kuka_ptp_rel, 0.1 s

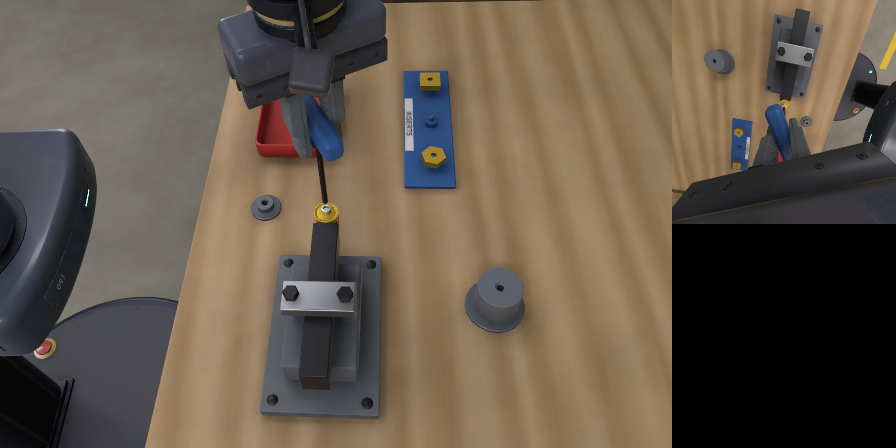R joints 1 22 87 -1 70 -115, 478 -10 185, 1 -1 -100, -91 -41 0, 17. Torso joints 526. Base. Camera 516 -365 559, -5 57 -82, 100 0 -6

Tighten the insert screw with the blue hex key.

PTP_REL {A1 0.25, A2 0.55, A3 -1.33, A4 -0.09, A5 0.78, A6 9.41}
GRIP(0.0)
